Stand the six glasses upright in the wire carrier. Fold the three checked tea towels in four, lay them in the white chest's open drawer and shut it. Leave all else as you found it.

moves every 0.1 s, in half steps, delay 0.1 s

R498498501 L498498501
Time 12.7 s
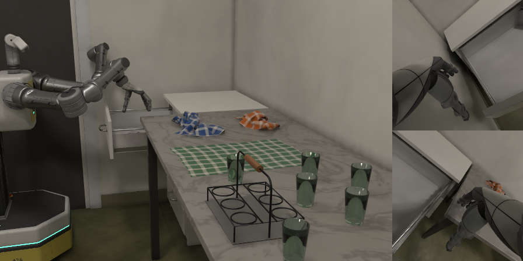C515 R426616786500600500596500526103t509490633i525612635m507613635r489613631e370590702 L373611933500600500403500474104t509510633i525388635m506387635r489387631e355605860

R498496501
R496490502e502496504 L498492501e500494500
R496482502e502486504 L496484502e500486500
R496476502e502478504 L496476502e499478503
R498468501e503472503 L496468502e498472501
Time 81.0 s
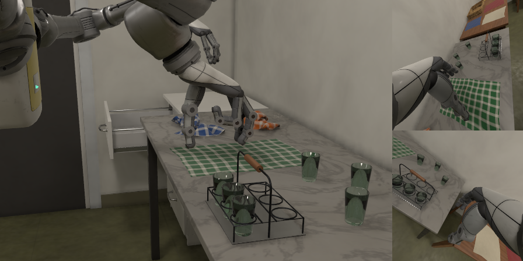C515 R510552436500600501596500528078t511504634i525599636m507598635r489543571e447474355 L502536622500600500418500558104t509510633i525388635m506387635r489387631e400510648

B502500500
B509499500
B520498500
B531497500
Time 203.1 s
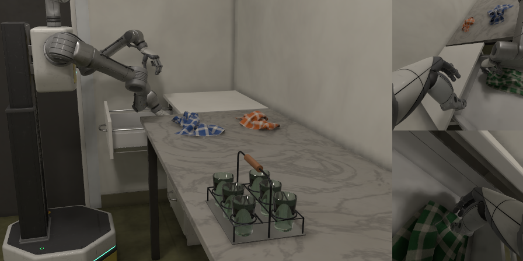C515 R458663846491600498597509524025t515530634i526572635m507571636r489543571e433573758 L436584895500600500409500541060t512487634i526411635m507411635r489456571e337574903

R465414489501500493500e535446489
R461416486500500491500e528452490
R459414485500500491500t500499500e523456492
R464418477499500498500m500501500e526454484
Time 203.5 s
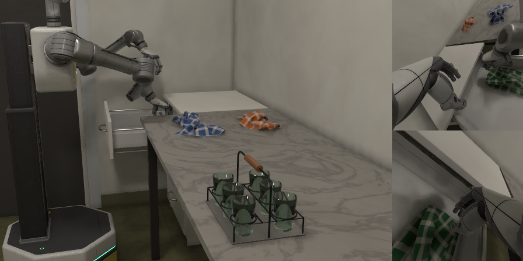C515 R452645844497600500597503524025t515530634i526572635m507571636r489543571e441562754 L436584895500600500409500541060t512487634i526411635m507411635r489456571e337574903

R475420467497498508500i500501500e531448476
R482422458495496518500t500499500
R486422452494496520500m500501500
R488428453494496520500t500499500m500501500
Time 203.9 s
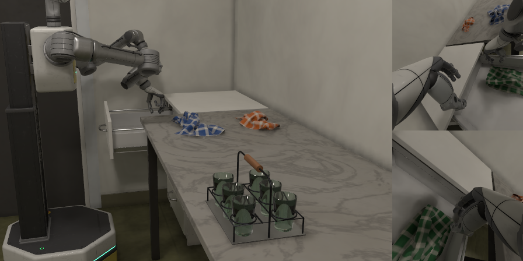C515 R446628838493600499596507526026t515529634i526572635m507572636r489543571e448551748 L436584895500600500409500541060t512487634i526411635m507411635r489456571e337574903

R489434459494496520500t500499500
R489446465495496518500t500499500i500501501m500501500
R491458474495496513500e513470479
R495474483497498508500i500501500
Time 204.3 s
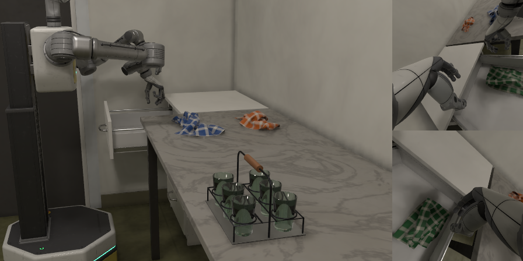C515 R443614829480598495594521528028t515528634i526573635m507573636r489543571e454544739 L436584895500600500409500541060t512487634i526411635m507411635r489456571e337574903

hold
hold
hold
hold
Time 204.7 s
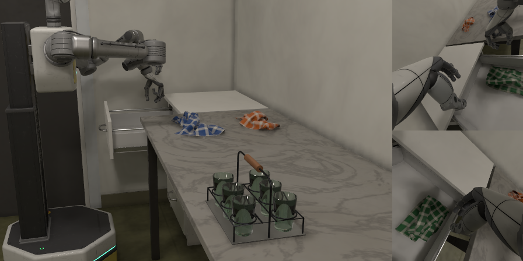C515 R443611827477597493593524528029t515528634i526574635m507574636r489543571e455541737 L436584895500600500409500541060t512487634i526411635m507411635r489456571e337574903

R500492491 L494514481498508501500i500501500m500501500
R504484485 L490532461497516503500t500499500i500502500m500502500
R509476476 L486550443496524506500
R512472473 L483562431494530507500t500498500
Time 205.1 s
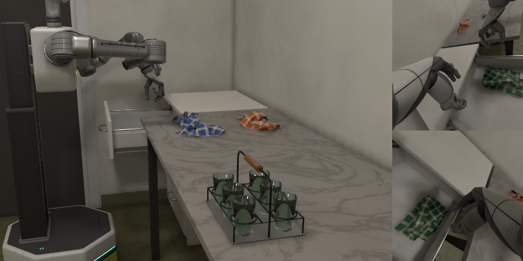C515 R443609826477597493593524528029t515528634i526574635m507574636r489543571e456540736 L435589890498600499412499548058t513487634i526412635m507412635r489456571e337575902

R511470471 L481566427493532505500t500496500i500502500m500502500
R510470474 L480566428493532505500t501490499i500504500m500504499r500500498
R510470474 L480566428492532508500t500499500i500501500m500501500r500500501
R512470473 L482566429492532508500t500493500i500504500m500504500r500500499
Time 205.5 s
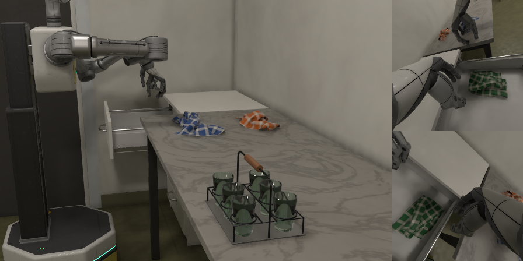C515 R446604821477597494593524528029t515528634i526574635m507574636r489543571e458537730 L432601877494600495424498565052t513482634i526414635m507414635r489456571e337582899

R511470471 L484564428492532508500t499503501i500500501m500500501r500500501
R510470472 L482564429494532507500
R509472474 L482560434493530505500i500499500m500499500
R507476477 L485552441493526505500t500501500
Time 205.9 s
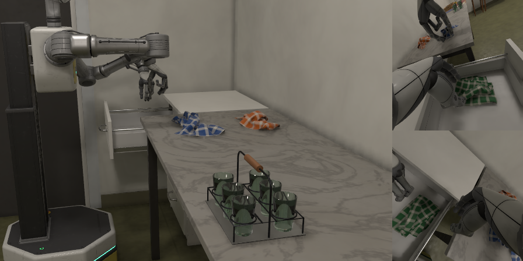C515 R449597815477597494593524528029t515528634i526574635m507574636r489543571e460533724 L427618860486599493444498583050t513482634i526416636m507416636r489456571e339589894

R507480482 L488542453495520504500m500501500
R505486487e503484488 L490530463497514503500
R502492490e500490496 L493516479498508501500i500501500
hold
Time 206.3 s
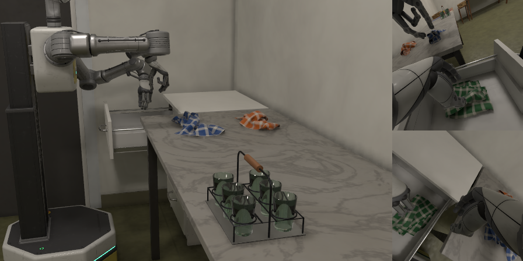C515 R451594811477597493593524528029t515528634i526574635m507574636r489543571e461530720 L425626851482598491456500590050t513482634i526416635m507416636r489456571e342594891

L499498498500500500500
hold
hold
Le501464522
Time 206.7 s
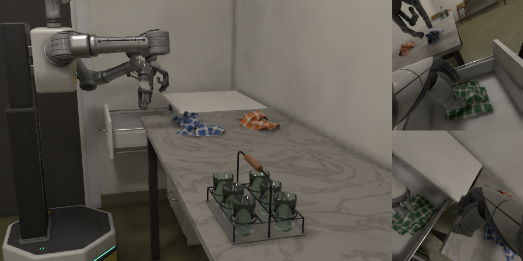C515 R451594811477597493593524528029t515528634i526574635m507574636r489543571e461529720 L425626851482598491457500590049t513482634i526417635m507417636r489456571e342595891

Le500426546
Le504408555
Le508410549
R499498498 L499496498e514408542
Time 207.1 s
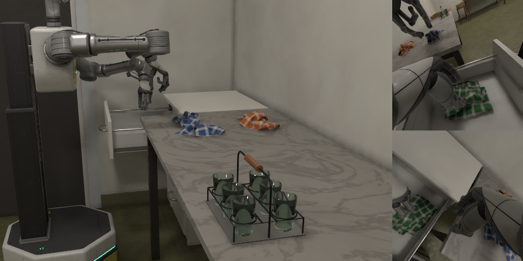C515 R450594811477597493593524528029t515528634i526574635m507574636r489543571e461529720 L425627851482598492457499590049t513482634i526417635m507417636r489456571e342583898

Le517412534
Le521414528
Le523418523
Le522432515
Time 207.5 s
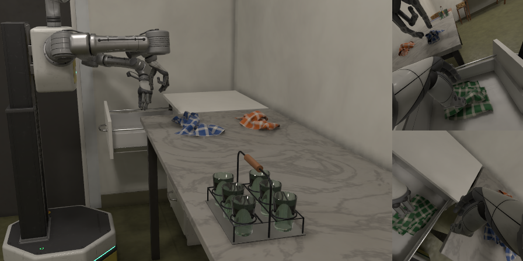C515 R451594811477597493593524528029t515528634i526574635m507574636r489543571e461529720 L425626850482598492457500590049t513482634i526417635m507417636r489456571e345564906

hold
L497498499
hold
hold
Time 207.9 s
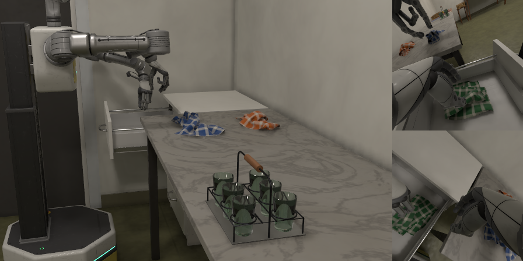C515 R451594811477597493593524528029t515528634i526574635m507574636r489543571e461529720 L425626851482598492457500590049t513482634i526417635m507417636r489456571e347555908

hold
L497512493
L495530485t500499500m500501500
L493548479i500501500
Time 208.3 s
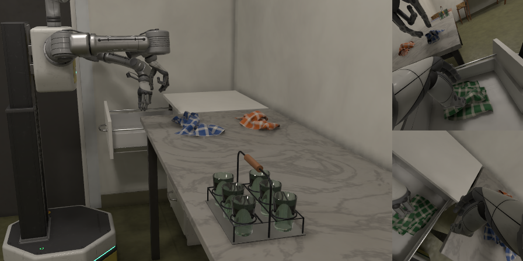C515 R451594811477597493593524528029t515528634i526574635m507574636r489543571e461529720 L425628850482598491457500590049t513482634i526417635m507417636r489456571e347555908

L491558475t500498500
L491562475t500495499i500502499m500502499
L491560475t500498500i500501500m500501500e511538486
L492562477i500501500e510536487
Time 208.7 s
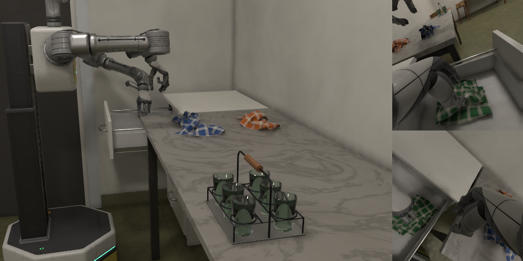C515 R451594811477597493593524528029t515528634i526574635m507574636r489543571e461529720 L424641845482598491457500590044t514479634i526419635m507418635r489456571e348563906

L493562479t500501500
L493562483
L495564489
L496560491
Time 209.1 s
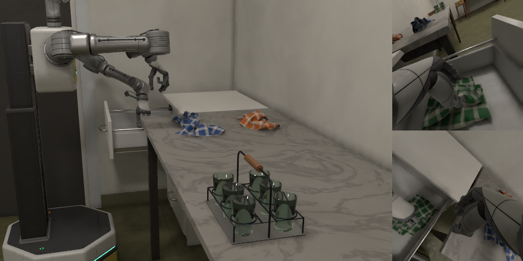C515 R451594811477597493593524528029t515528634i526574635m507574636r489543571e461529720 L422655842482598491457500590045t514479634i526419635m507418635r489456571e349571903

L498552494
L499542498
L499532498
L499516498
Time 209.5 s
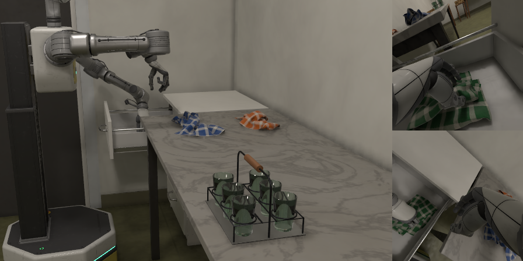C515 R451594811477597493593524528029t515528634i526574635m507574636r489543571e461529720 L422666841482598491457500590045t514479634i526419635m507418635r489456571e350578899

hold
hold
Lt500499500i500501500m500502500
Lt501496500i500505500m500505500
Lm500505500
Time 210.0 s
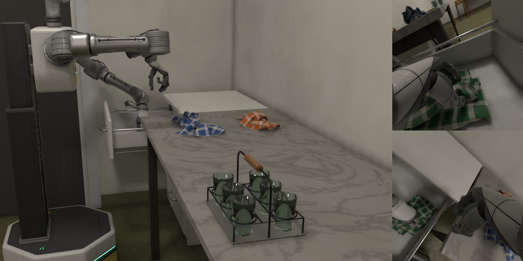C515 R451594811477597493593524528029t515528634i526574635m507574636r489543571e461529720 L422667841482598491457500590044t514479634i526419635m507419635r489456571e350580898

Lt501496500i500505500m500505500
Lt501497500i500504500m500505500
Lt500497500i500504500m500505500
Lt500497500i500504500m500505500
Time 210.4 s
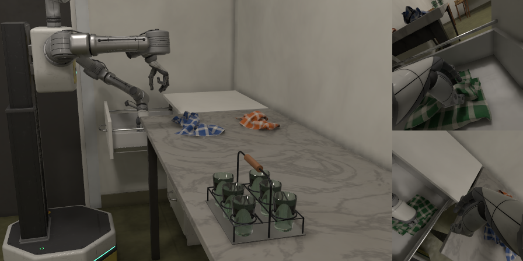C515 R451594811477597493593524528029t515528634i526574635m507574636r489543571e461529720 L422667841482598491457500590032t514475634i526426635m507426636r489456571e350580898

Lt501497500i500504500m500505500
Lt501496500i500505500m500505500
Li500505500m500506500
Lt501496500i500505500m500506500
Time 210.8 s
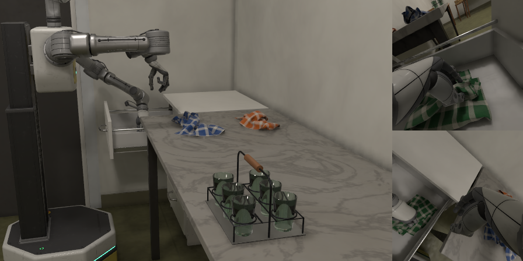C515 R451594811477597493593524528029t515528634i526574635m507574636r489543571e461529720 L422667841482598491457500590023t515471634i526431635m507432636r489456571e350580898

Lt501496500i500505500m500506500
Li500505500m500506499
Lt501496500i500505500m500506499
Lt501496500i500505500m500505500
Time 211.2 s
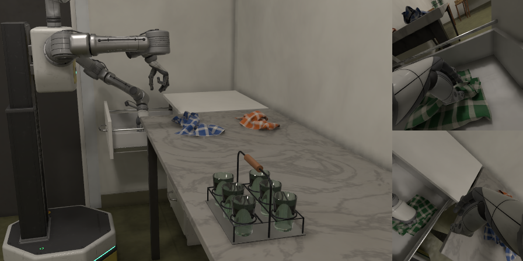C515 R451594811477597493593524528029t515528634i526574635m507574636r489543571e461529720 L422667841482598491457500590012t516467634i526437635m507440635r489456571e350580898

Lt501496500i500505500m500504500
Lt501496500i500505500m500505500
Lt501496500i500506500m500505500
Lt501495500i500506499m500505500
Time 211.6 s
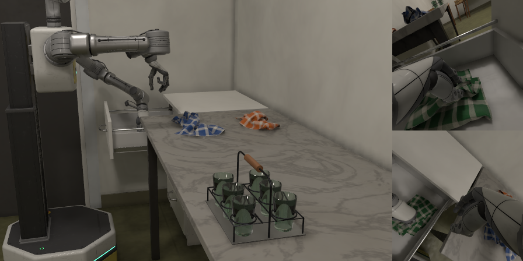C515 R451594811477597493593524528029t515528634i526574635m507574636r489543571e461529720 L422667841482598491457500590003t516463634i526443636m507445636r489456571e350580898

Lt501494500i500506498
Lt501493500i499504499
Lt501493498m499505497
Lt502487496i497506498m499508496r500500498
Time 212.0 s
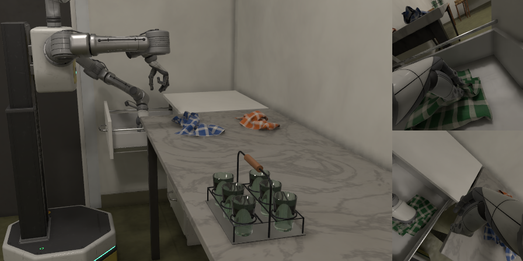C515 R451594811477597493593524528029t515528634i526574635m507574636r489543571e461529720 L422667841482598491457500590001t516463636i527446636m507445637r489456571e350580898

Lt502481493i497510496m499511494r500500497
Lt502481494r500500497
Lt502481494r500500497
Lt502481494r500500497
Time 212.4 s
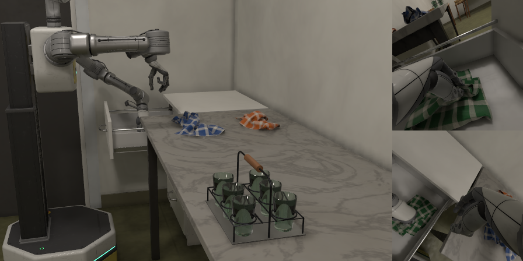C515 R451594811477597493593524528029t515528634i526574635m507574636r489543571e461529720 L422667841482598491457500590000t516463635i527447635m509446637r489456568e350580898

Lt502481494r500500497
Lt502481494r500500497
Lt502481494r500499497
L501492497t502481494r500499497
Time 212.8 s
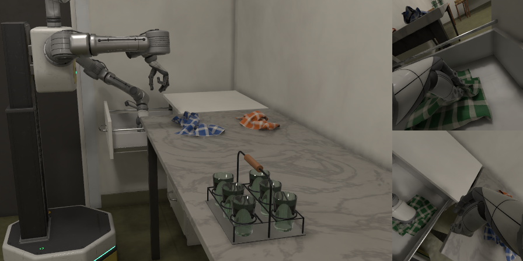C515 R451594811477597493593524528029t515528634i526574635m507574636r489543571e461529720 L422667841482598491457500590000t516463635i527448635m509446637r490456564e350580898

L503484497t502481494
L504476494t502481494r500499498
L506470493t502481494
L508468492t502481494r499499499
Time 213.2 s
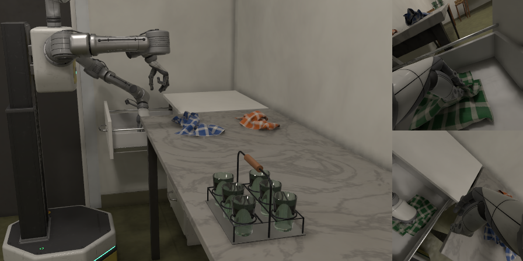C515 R451594811477597493593524528029t515528634i526574635m507574636r489543571e461529720 L423664840482598492457500590000t516463635i527448635m509446637r489455561e351578899

L508468492t502481494r499499499
L506470493t502481494
L506470493t502481494
L506470493t502481494
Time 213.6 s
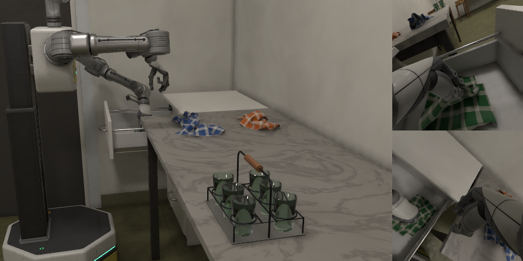C515 R451594811477597493593524528029t515528634i526574635m507574636r489543571e461529720 L425658839482598492457500590000t516463635i527448635m509446637r488454560e351576900

L508470492t502481494
L508470492t502481494
L508470492t502481494
L506472493t502481494
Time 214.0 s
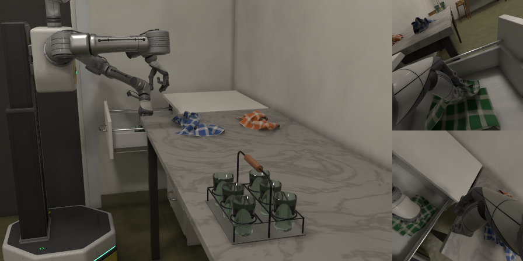C515 R451594811477597493593524528029t515528634i526574635m507574636r489543571e461529720 L427652838482598492457500590000t516463635i527448635m509446637r488454560e353573901

L504474494t502481494
L502478495t502481494
L503484497t502481494
Lt502481494
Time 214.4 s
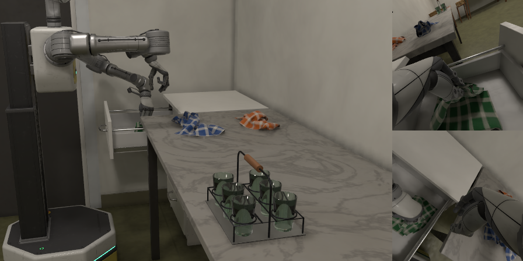C515 R451594811477597493593524528029t515528634i526574635m507574636r489543571e461529720 L428647837482598492457500590000t516463635i527448635m509446637r488454560e353571902

L501496497t502481494
Lt502481494
Lt502481494
Lt502481494
Lt502481494
L498498496t502481494
L500496491t502481494
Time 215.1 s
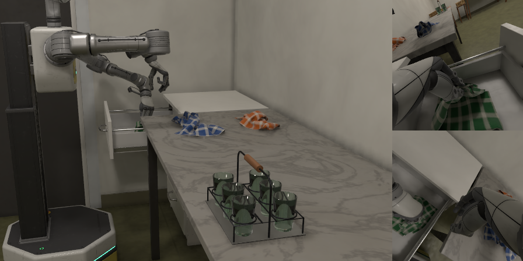C515 R451594811477597493593524528029t515528634i526574635m507574636r489543571e461529720 L428646837482598491457500590000t516463635i527448635m509446637r488454560e354571902

L503494486t502481494
L504492479t502481494
L505492476500500500500t502481494
L502494475t502481494e517504493
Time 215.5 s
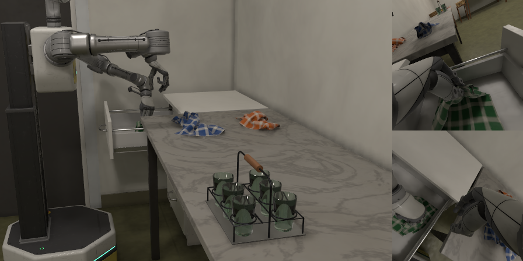C515 R451594811477597493593524528029t515528634i526574635m507574636r489543571e461529720 L429646834482598492457500590000t516463635i527448635m509446637r488454560e355571901

L501498478497500499500t502481494e513502494
L496506491t502481494e501506497
L490514507497500497500t502481494
L489518514495500498500t502481494
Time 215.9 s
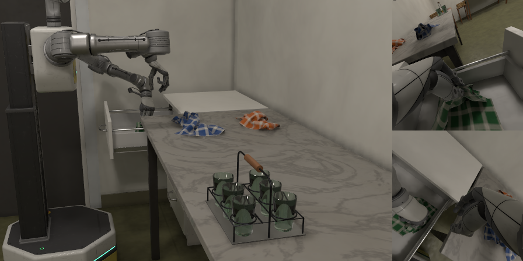C515 R451594811477597493593524528029t515528634i526574635m507574636r489543571e461529720 L429646831482598490457501590000t516463635i527448635m509446637r488454560e357572900

L487518515495500498500t502481494
L489516514497500497500t502481494
L487516515497500497500t502481494
L487516516495500498500t502481494
